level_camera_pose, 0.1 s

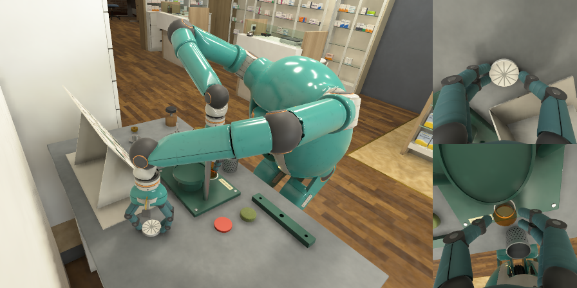R 26 518 738, 1 100 -1, -45 1 89, 44, tips 0 -31 145, 12 30 147, -12 31 147. L -132 573 499, 0 100 1, -100 0 -9, 47, tips 0 32 146, 12 -32 146, -12 -31 147. Base. Camera 590, 4 52 85, 100 -8 0
R506630435501600499455501589044t500500500i500500500m500500500 L467643375500600501400500491047t500500500i500500500m500500500 B500500500

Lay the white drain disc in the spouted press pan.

R503618440501600499449501586081t500477500i500522500m500522500 L467644375500600501400500491031t500499500i500501500m500501500
